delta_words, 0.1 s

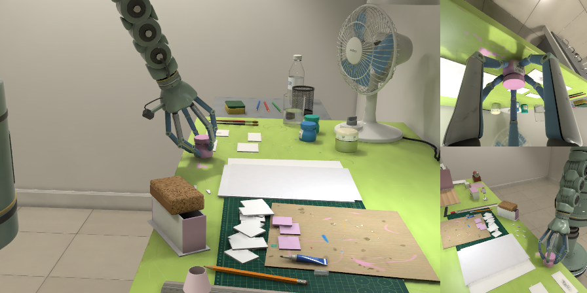R -41 421 1368, 39 89 22, 34 -37 86, 45, tips 0 -29 191, 28 -9 191, 16 23 191, -17 24 191, -26 -8 191. Camera 455, 0 29 96, 100 -2 0

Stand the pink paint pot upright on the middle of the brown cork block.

R up 39 near 9 cw 1 close 15t500514496i481506494m487482493r511485494l519506493
